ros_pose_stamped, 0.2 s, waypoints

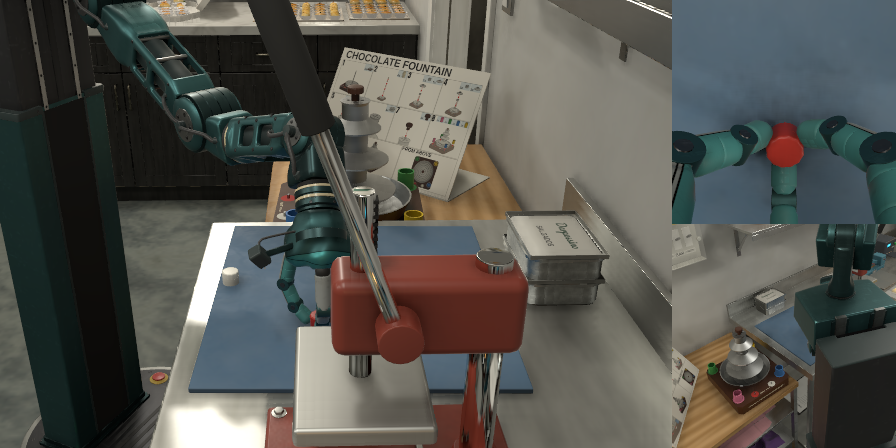R 631 -299 911, 0 0 -100, -52 86 0, 20, tips 0 -18 152, 17 10 152, -15 9 152. Base. Camera 1010 -1074 1458, -38 82 -43, 91 42 0
pose: {position: {x: 0.6312, y: -0.2986, z: 0.9113}, orientation: {x: 0.269, y: -0.963, z: 0.000, w: 0.001}}
gripper: {position: 0.0199}
thumb: {thumb_x: 0.0000, thumb_y: -0.0181, thumb_z: 0.1520}
index: {index_x: 0.0165, index_y: 0.0095, index_z: 0.1519}
middle: {middle_x: -0.0152, middle_y: 0.0088, middle_z: 0.1520}
base: {forward: 0.0000, left: 0.0000, turn_left: 0.000}

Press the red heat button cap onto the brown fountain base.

pose: {position: {x: 0.6313, y: -0.2987, z: 0.9301}, orientation: {x: 0.269, y: -0.963, z: 0.000, w: 0.002}}
gripper: {position: 0.0054}
thumb: {thumb_x: 0.0000, thumb_y: -0.0104, thumb_z: 0.1489}
index: {index_x: 0.0069, index_y: 0.0040, index_z: 0.1473}
middle: {middle_x: -0.0053, middle_y: 0.0029, middle_z: 0.1468}
base: {forward: -0.0001, left: 0.0000, turn_left: 0.000}
